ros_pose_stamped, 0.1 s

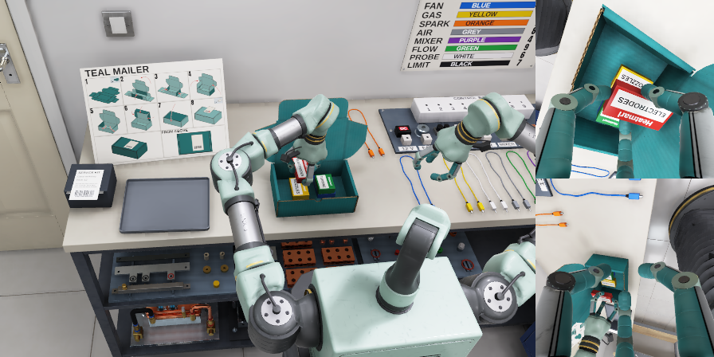R 444 -252 1050, 25 25 -94, -85 51 -9, 40, tips 0 -28 147, 24 14 147, -24 14 146. L 565 44 927, 7 7 -99, 52 85 10, 45, tips 0 32 146, 23 -14 146, -29 -16 146. Base. Camera -416 333 1977, 67 -13 -73, -14 -99 4
right_pose: {position: {x: 0.4436, y: -0.2519, z: 1.0503}, orientation: {x: -0.493, y: 0.852, z: 0.045, w: 0.173}}
right_gripper: {position: 0.0396}
right_thumb: {thumb_x: 0.0000, thumb_y: -0.0278, thumb_z: 0.1466}
right_index: {index_x: 0.0242, index_y: 0.0139, index_z: 0.1467}
right_middle: {middle_x: -0.0240, middle_y: 0.0138, middle_z: 0.1463}
left_pose: {position: {x: 0.5652, y: 0.0444, z: 0.9273}, orientation: {x: 0.271, y: 0.961, z: 0.045, w: 0.025}}
left_gripper: {position: 0.0454}
left_thumb: {thumb_x: 0.0000, thumb_y: 0.0316, thumb_z: 0.1462}
left_index: {index_x: 0.0235, index_y: -0.0138, index_z: 0.1462}
left_middle: {middle_x: -0.0292, middle_y: -0.0158, middle_z: 0.1463}
base: {forward: 0.0000, left: 0.0000, turn_left: 0.000}

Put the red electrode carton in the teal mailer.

right_pose: {position: {x: 0.4436, y: -0.2518, z: 1.0503}, orientation: {x: -0.493, y: 0.852, z: 0.045, w: 0.173}}
right_thumb: {thumb_x: 0.0000, thumb_y: -0.0276, thumb_z: 0.1464}
right_index: {index_x: 0.0241, index_y: 0.0138, index_z: 0.1466}
right_middle: {middle_x: -0.0234, middle_y: 0.0134, middle_z: 0.1466}
left_pose: {position: {x: 0.5718, y: 0.0448, z: 0.8963}, orientation: {x: 0.271, y: 0.961, z: 0.045, w: 0.025}}
left_gripper: {position: 0.0305}
left_thumb: {thumb_x: -0.0010, thumb_y: 0.0206, thumb_z: 0.1430}
left_index: {index_x: 0.0175, index_y: -0.0117, index_z: 0.1442}
left_middle: {middle_x: -0.0165, middle_y: -0.0044, middle_z: 0.1411}
base: {forward: 0.0002, left: -0.0002, turn_left: 0.000}
